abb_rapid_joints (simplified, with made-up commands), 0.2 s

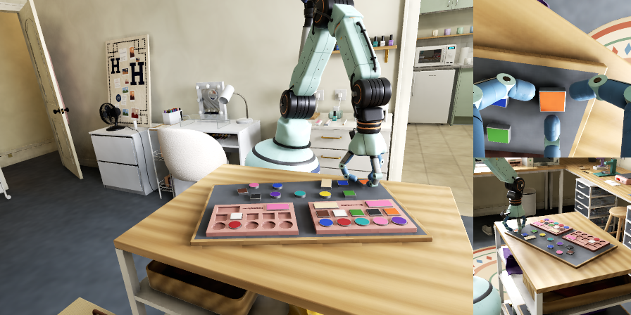R joints 53 20 111 11 43 -60, 255 -361 18, 0 0 -100, 100 -1 0, 40, tips 0 -28 133, 24 14 133, -24 14 133. Torso joints 235. Base. Camera 287 -1187 384, -44 84 -33, 89 44 -9
MoveAbsJ [53.1,20.4,111.0,10.9,43.2,-59.9], v10, fine, tool0;
g_MoveTo 40.0;
Set_thumb [0.0,-28.0,132.6];
Set_index [24.2,14.1,132.9];
Set_middle [-24.3,13.9,132.6];
Set_torso [235.3];
Set_base [0.0,0.0,0.0];

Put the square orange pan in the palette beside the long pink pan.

MoveAbsJ [53.1,20.6,111.1,11.0,42.9,-59.9], v20, fine, tool0;
g_MoveTo 39.4;
Set_index [24.0,14.1,132.9];
Set_middle [-24.5,13.2,132.5];
Set_base [0.0,0.2,0.0];
